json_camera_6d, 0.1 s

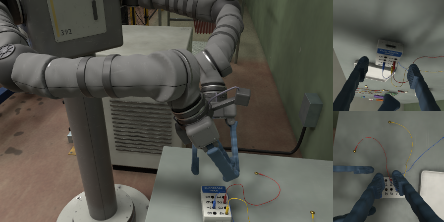R 129 121 608, 49 73 48, 8 51 -85, 16. L 114 133 682, 0 99 -10, 100 0 0, 76. Camera 553, -1 -85 -53
{"right": {"position": [0.129, 0.121, 0.608], "rotation": [0.869, -0.454, -0.195, 0.076, 0.513, -0.855], "gripper": 0.016}, "left": {"position": [0.114, 0.133, 0.682], "rotation": [0.000, 0.105, 0.994, 1.000, 0.000, 0.000], "gripper": 0.076}}

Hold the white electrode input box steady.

{"right": {"position": [0.136, 0.133, 0.611], "rotation": [0.861, -0.420, -0.285, -0.022, 0.530, -0.848], "gripper": 0.014}, "left": {"position": [0.116, 0.145, 0.681], "rotation": [0.025, 0.132, 0.991, 1.000, 0.010, -0.026], "gripper": 0.076}}
